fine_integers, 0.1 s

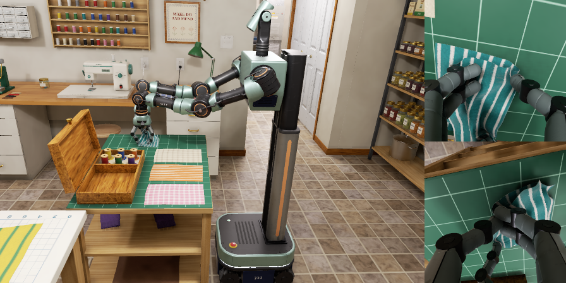R 663 -48 910, 1 21 -98, -99 14 2, 0, tips 0 0 143, 12 7 146, -12 13 145. L 650 41 882, 0 -2 -100, 99 11 0, 35, tips 0 27 145, 12 -25 147, -12 -25 147. Base. Camera 413 1663 1582, -7 -92 -40, -100 6 3
66330,-4821,91010,-19592,22542,2248,0,0,50,14271,1152,708,14558,-1152,1282,14506,64973,4061,88210,20854,23304,-193,3493,0,2675,14504,1151,-2523,14660,-1152,-2532,14682,0,0,0

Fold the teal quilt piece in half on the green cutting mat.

66338,-4803,91011,-19594,22541,2251,0,0,797,13856,1151,-25,14177,-1152,761,14289,65002,4027,88058,20854,23299,-192,3515,0,2695,14512,1152,-2476,14646,-1151,-2516,14686,-3,2,0
